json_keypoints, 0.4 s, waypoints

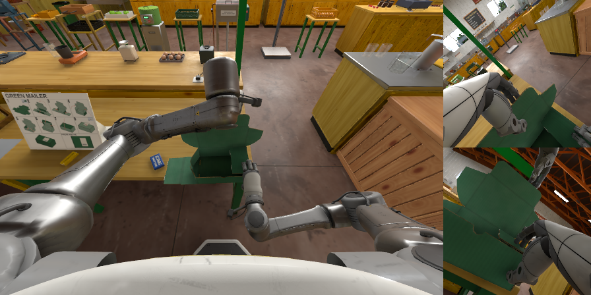R 452 -104 865, 69 0 -73, 73 -5 69, 63, tips 13 14 134, 26 92 136, 6 94 135, -11 87 131. L 554 -47 1101, 5 -1 -100, -96 28 -5, 45, tips 14 -20 134, 24 -81 136, 6 -81 136, -11 -82 131. Base. Head 0 52. Camera 129 0 1463, 62 0 -78, 0 -100 0
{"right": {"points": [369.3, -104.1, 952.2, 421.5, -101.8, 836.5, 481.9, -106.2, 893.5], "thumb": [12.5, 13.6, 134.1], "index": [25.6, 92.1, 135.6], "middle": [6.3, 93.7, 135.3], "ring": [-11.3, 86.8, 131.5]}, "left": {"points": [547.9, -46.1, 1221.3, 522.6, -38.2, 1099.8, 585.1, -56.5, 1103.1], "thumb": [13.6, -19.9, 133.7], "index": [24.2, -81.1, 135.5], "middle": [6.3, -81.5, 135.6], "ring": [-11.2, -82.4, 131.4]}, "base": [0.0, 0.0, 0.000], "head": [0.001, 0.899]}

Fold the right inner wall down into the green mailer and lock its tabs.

{"right": {"points": [370.6, -105.4, 947.9, 427.5, -103.9, 836.9, 477.4, -107.4, 883.5], "thumb": [8.5, 15.7, 134.3], "index": [25.3, 86.4, 135.4], "middle": [6.1, 89.2, 135.2], "ring": [-11.2, 86.3, 131.4]}, "left": {"points": [580.1, -45.1, 1220.4, 551.0, -37.7, 1098.8, 620.9, -54.2, 1102.3], "thumb": [13.5, -16.5, 134.0], "index": [25.5, -85.3, 135.5], "middle": [6.3, -84.4, 135.6], "ring": [-11.2, -85.3, 131.3]}, "head": [0.003, 0.899]}
